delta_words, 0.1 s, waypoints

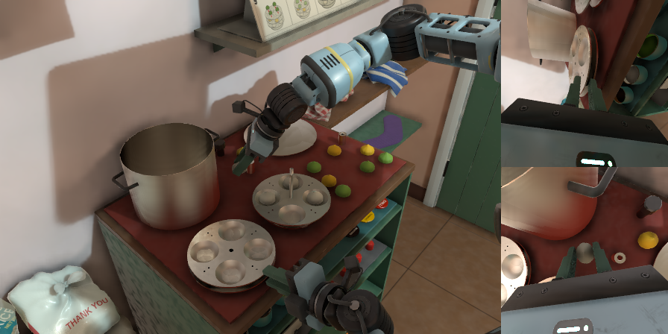R -57 623 828, -57 82 3, 6 0 100, 31. L 12 651 508, -67 33 67, 23 94 -23, 16. Base. Camera 699, -3 60 80, 100 4 0

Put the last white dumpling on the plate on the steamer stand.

R right 32 up 18 near 67 ccw 1 close 1 L right 1 up 1 tipleft 1 B499499500
